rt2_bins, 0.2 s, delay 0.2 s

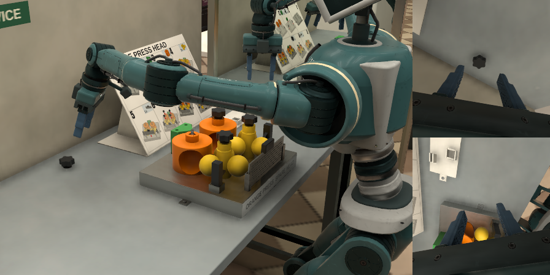R 340 -135 209, -1 2 -100, -88 -47 0, 54. L 658 289 120, 28 15 -95, -43 90 2, 60. Base. Camera -269 1196 644, 47 -79 -40, -86 -52 1

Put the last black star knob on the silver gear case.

0 128 128 128 128 128 128 130 143 135 115 129 121 137 116 128 128 128
